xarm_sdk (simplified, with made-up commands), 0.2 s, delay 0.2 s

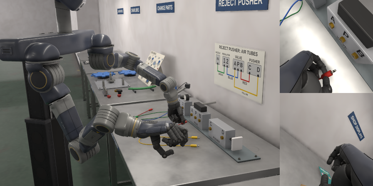R 590 -281 228, 61 0 -79, 75 31 59, 14, tips 17 26 106, 17 67 107, 6 44 75, -10 40 66, -22 39 59. L 439 410 45, 52 -33 -79, 36 -75 55, 0, tips 17 -38 105, 19 -58 107, 6 -45 63, -10 -42 56, -22 -42 51. Base. Camera 802 -1098 631, -36 90 -25, 93 36 -4
right.set_servo_cartesian([589.9, -281.1, 228.2, 143.4, 10.9, 104.7])
right.set_gripper_position(126)
right.move_thumb(16.8, 26.3, 106.5)
right.move_index(17.2, 67.5, 107.4)
right.move_middle(6.2, 43.5, 74.5)
right.move_ring(-10.0, 40.1, 66.2)
right.move_little(-21.7, 39.0, 59.3)
left.set_servo_cartesian([438.7, 409.9, 45.2, 144.9, -15.7, 36.1])
left.set_gripper_position(0)
left.move_thumb(16.9, -37.6, 104.6)
left.move_index(18.9, -57.8, 107.4)
left.move_middle(6.4, -44.7, 62.6)
left.move_ring(-9.7, -42.1, 56.1)
left.move_little(-21.9, -41.7, 50.9)
base.move(0.0, 0.0, 0.0)

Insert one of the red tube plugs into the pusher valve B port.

right.set_servo_cartesian([590.2, -280.8, 228.1, 143.4, 10.9, 104.7])
right.move_thumb(16.9, 26.5, 105.8)
right.move_index(16.7, 67.5, 107.3)
right.move_middle(6.2, 43.7, 74.9)
right.move_ring(-9.7, 40.4, 66.0)
right.move_little(-21.4, 38.9, 59.6)
left.set_servo_cartesian([459.0, 423.1, 46.4, 144.6, -4.4, 38.7])
left.move_thumb(21.0, -60.4, 88.6)
left.move_index(23.7, -33.9, 89.3)
left.move_middle(6.4, -44.6, 62.3)
left.move_ring(-9.8, -42.3, 56.0)
left.move_little(-21.5, -41.4, 51.3)
base.move(0.1, 0.1, 0.0)
